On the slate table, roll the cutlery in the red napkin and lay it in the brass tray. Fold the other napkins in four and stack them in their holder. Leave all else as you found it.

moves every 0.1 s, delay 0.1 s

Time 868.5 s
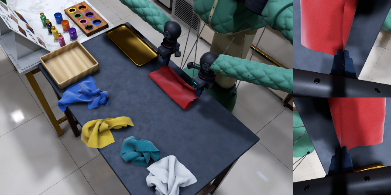C554 R528769496493600495421491439002e445678583 L565769446492600494579509561002e677681393

R502505503 L502504503
R502502502 L502502503
hold
hold
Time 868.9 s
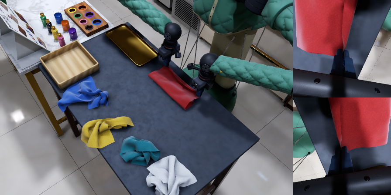C554 R528771497493600495421491439002e445680583 L566771447493600494579509561002e676682393

hold
R500499501
L500499501
R500500501500500499500 L500500501501500499500
R500502501501500499500 L500501501
R500503501501500499500 L500502501501500499500
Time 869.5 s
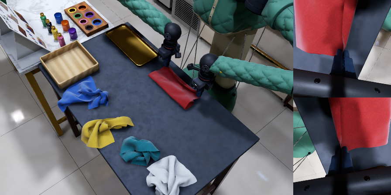C554 R528771497494600495421492439002e445680583 L566771447494600495579508561002e676682393

R500504501502500498500 L500504501501500498500
R499505501502500497500 L499505500502500497500
R499506500502500497500 L499505500502500497500
R500505500502500497500 L499504501502500497500
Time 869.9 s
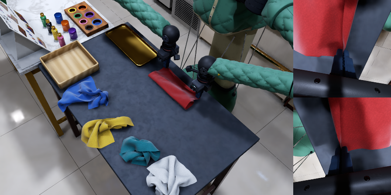C554 R528774497497600498421497439002e445683584 L565774446497600498579503561002e673682392

R500503501 L500503501502500498500
R500501501501500499500
R502500502501500498514 L502500502501500498514
R505499504502500497500 L505499505502500497500
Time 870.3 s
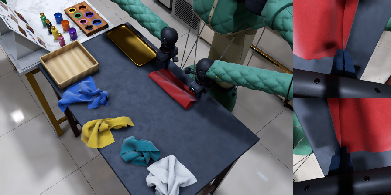C554 R528775497500600500421500439002e445684584 L565775446500600500579500561002e672682391

R507498507503500496524 L507498507503500496524
R509498508504500495500 L509497508504500495500
R510498508504500494508 L510497508504500494508
R511497509504500494500e500505500 L511498509504500494500
